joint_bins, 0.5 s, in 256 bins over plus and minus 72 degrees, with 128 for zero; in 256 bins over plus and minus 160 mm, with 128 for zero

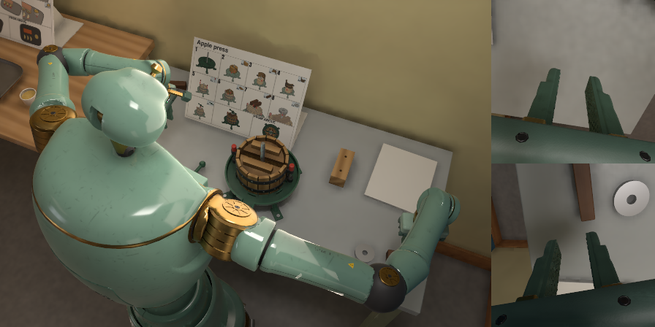R joints 59 83 -66 80 114 -90 0, 400 -596 907, 1 -1 -100, -38 92 -1, 28. L joints 80 55 -85 127 112 -109 24, 375 219 939, 0 1 -100, -99 -13 0, 28. Torso joints 338. Base. Camera -221 -473 2015, 46 30 -84, 53 -85 -2

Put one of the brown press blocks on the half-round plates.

128 129 128 129 128 128 129 64 128 129 128 128 128 128 128 65 128 126 153 122
